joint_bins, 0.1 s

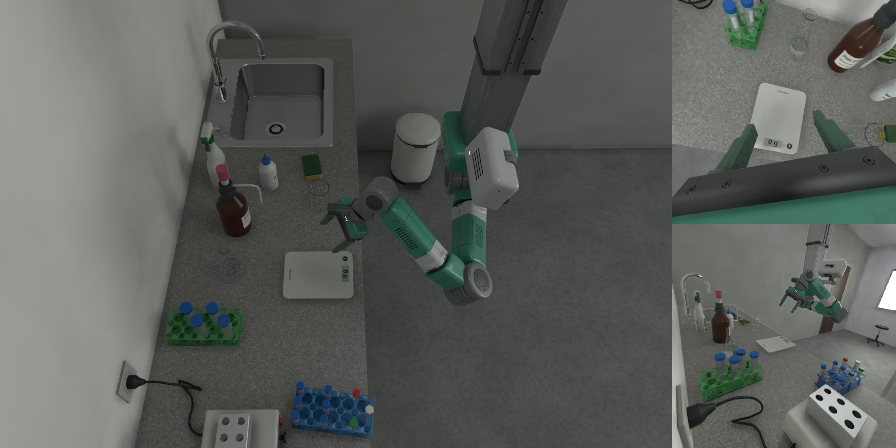R joints 3 82 53 123 -86 -97 122, 205 -409 1161, -2 -55 -84, -89 -37 26, 78. Torso joints 95. Base. Camera 974 -404 2329, -57 1 -82, 1 100 0

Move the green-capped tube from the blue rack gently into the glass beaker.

121 125 133 129 141 130 127 160 128 128 128 128
